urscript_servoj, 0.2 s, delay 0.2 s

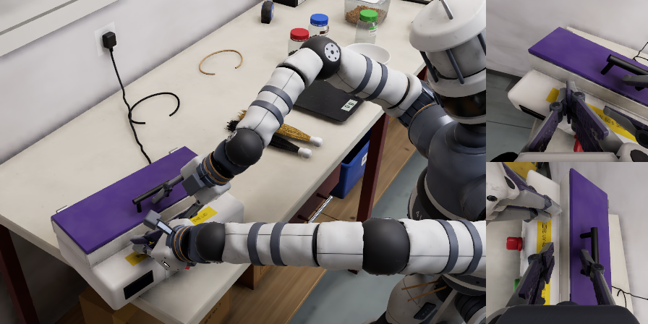R joints 136 3 49 72 -87 -61 27, 600 -85 125, 63 -22 -74, 44 -69 57, 46. L joints 120 7 46 52 -8 -23 151, 660 -19 96, 55 -61 -56, -59 -77 26, 0. Torso joints 429. Camera 623 809 943, -15 -77 -62, -98 19 0
servoj([2.3712, 0.0558, 0.8534, 1.2632, -1.5263, -1.0582, 0.4677]) # right
rq_move(157) # right
servoj([2.0951, 0.1247, 0.7992, 0.9010, -0.1441, -0.4072, 2.6309]) # left
rq_move(255) # left
set_torso([0.429])

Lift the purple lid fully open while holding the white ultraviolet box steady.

servoj([2.3759, 0.0561, 0.8563, 1.2540, -1.5224, -1.0612, 0.4571]) # right
servoj([2.0961, 0.1197, 0.7926, 0.8978, -0.1467, -0.4107, 2.6341]) # left
set_torso([0.428])
